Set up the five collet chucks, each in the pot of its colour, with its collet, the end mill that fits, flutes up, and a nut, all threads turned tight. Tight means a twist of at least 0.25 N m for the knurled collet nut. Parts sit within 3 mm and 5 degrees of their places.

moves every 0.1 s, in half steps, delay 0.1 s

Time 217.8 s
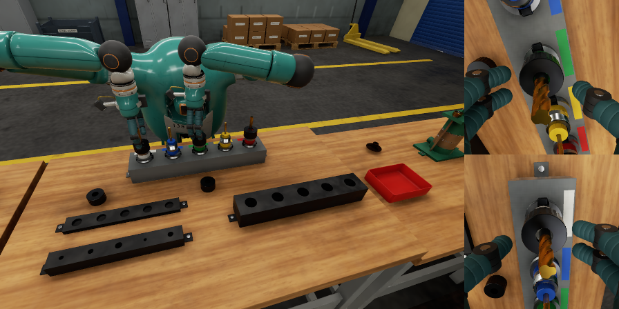C538 R436597391501600501473499596055t500464645i512535647m488537647e361539392 L479597404499600500505500600055t500537645i512465647m488465647e552553414

R501456498500482500500t500499501 L500462500500474500500
R501458498500476500500 L500464500500468500500
R499460497499472502500 L501466498500464500500
R495462496499470502500 L504472491500462500500
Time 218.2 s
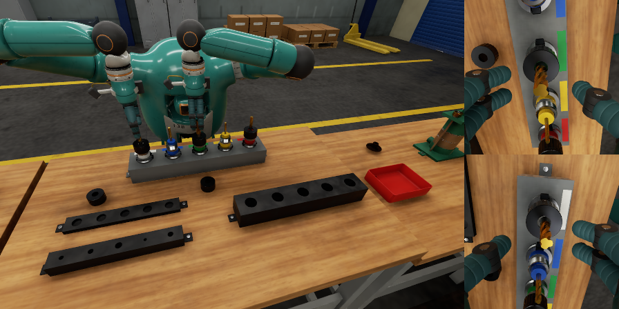C538 R436586391500600501457500590056t500463646i512535647m488536647e361535394 L479587404499600500482499598055t500537645i512465647m488464647e551546416

R491468490500470500500 L505478481500462500500
R485478484500470500500 L508486473500464500500
R477488476500470500500 L508494469500464500500
R474502473500470500500 L509502465500464500500
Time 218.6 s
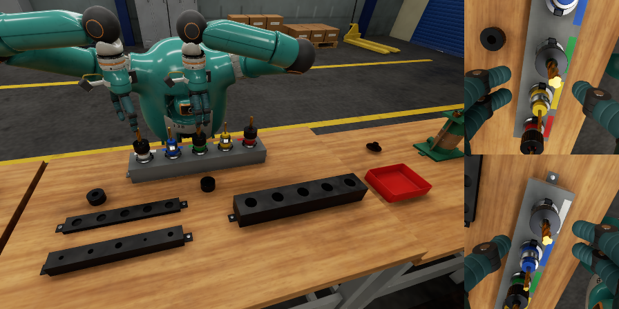C538 R433581387500600501437500578056t500463646i512535647m488536647e359536395 L480584399499600500455499589055t500537645i512465647m488464647e551543417

R474512473500470500500 L510506468500464500500e503496503
R476518474500470500500 L510510468500464500500e503496503
R478520474500470500500e482512508 L510512469500464500500e500498500
R477524476499470502500 L510514469498464499500
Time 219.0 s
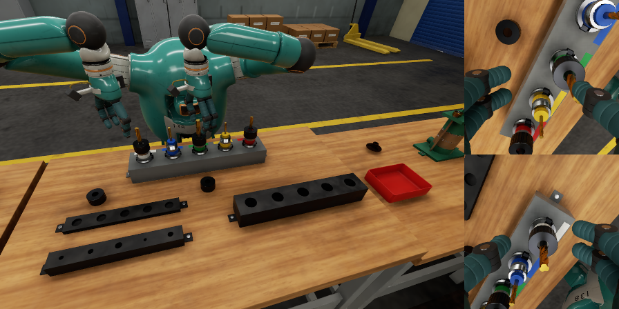C538 R428584382500600501423500564056t500463646i512535647m488536647e356539396 L482586392499600501435499576055t500537645i512465647m488464647e551543417

R477524476499470502500 L509518471498464499500
R477526476500470500500 L508522473500464500500
R479526477498470499500 L506522474500462500500
R478526479500470500500 L507524477500462500500
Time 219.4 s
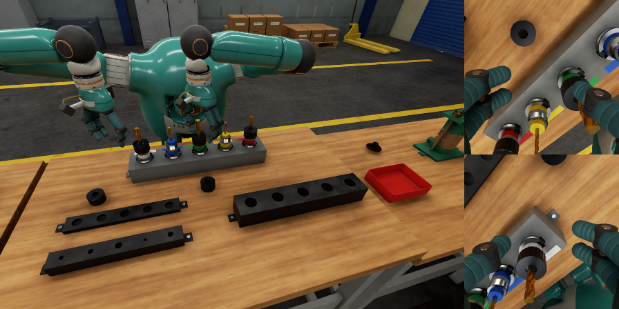C538 R422590376500600500409500541056t500463646i512535647m488536647e352543398 L484590385499600500414499551055t500537645i512465647m488464647e551544417

R478528479500470500500 L506528479500464500500
R480528480500470500500 L505530481500464500500
R480528480500470500500 L505530482500464500500
R480530480500470500500 L504530484498464499500
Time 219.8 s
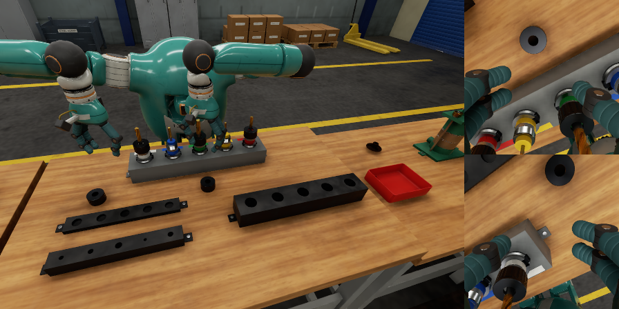C538 R417596371500600501402500519056t500463646i512535647m488536647e349546399 L486597381499600500403499525055t500537645i512465647m488464647e552547416

R482530480498470499500 L506532485498464499500
R482530480498470499500 L505532487500464500500
R482530480500470500500 L502532490500464500500
R481532482500470500500 L501534492500464500500e501508498
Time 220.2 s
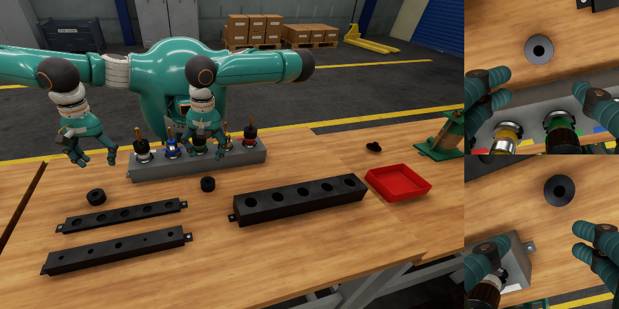C538 R414602367500600500400500499056t500463646i512535647m488536647e347548400 L487603378499600500400499500055t500537645i512465647m488464647e552549415

R483532483500470500500 L503534493500464500500e501508498
R485532484500470500500 L503534493500464500500e501508498
R485534484500470500500 L502536494500464500500
R485534484500470500500 L501534496500464500500
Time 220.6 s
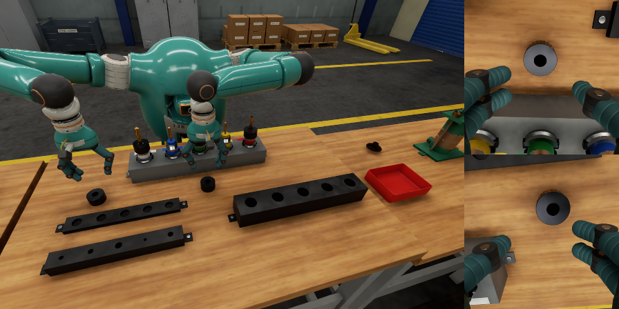C538 R410609363500600500403500476056t500463646i512535647m488536647e346550400 L487611377499600500404499473055t500537645i512465647m488464647e552551415

R486532486500472500500 L501534498500464500500
R491530490499474497500e497504503 L501532498500466500500
R494528493498478499500e497500503 L500526500500472500500
R497516497500488500500 L500516500498484499500
